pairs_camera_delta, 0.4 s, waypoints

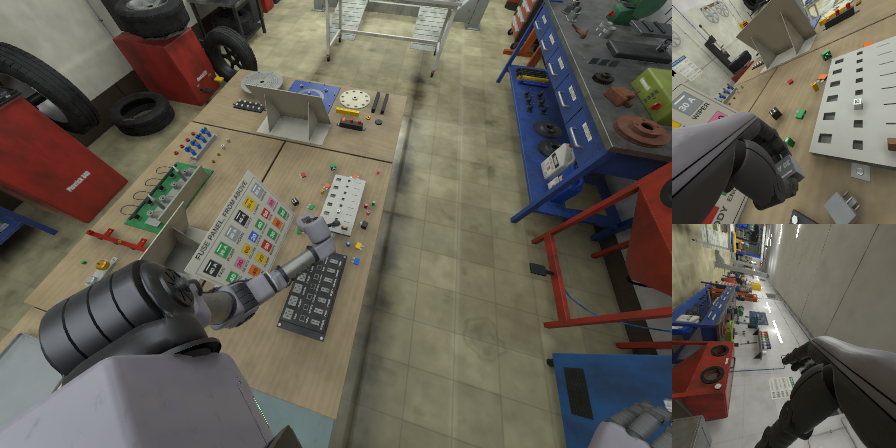R 507 361 364, 95 17 25, 19 -98 -4, 96, tips 15 -12 123, 26 105 124, 5 106 125, -16 106 122, -40 102 103. L -100 26 950, 0 49 87, 48 76 -43, 22, tips 15 -29 124, 22 -66 125, 5 -66 125, -12 -43 56, -28 -40 51. Base. Camera 1763, 0 -49 -87

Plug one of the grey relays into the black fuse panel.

R: position x=+0 y=+0 z=+0 ring ring_x=+0 ring_y=+0 ring_z=+0 | L: position x=-8 y=+22 z=-34 rotation rx=-1.8 ry=+12.8 rz=+21.2 grip=-15 thumb thumb_x=+3 thumb_y=-25 thumb_z=-10 index index_x=-1 index_y=+14 index_z=-4 middle middle_x=+0 middle_y=+14 middle_z=-6 ring ring_x=+0 ring_y=+1 ring_z=+0 little little_x=+0 little_y=+0 little_z=+0 | base forward=+0 left=+0 turn_left=+0.0
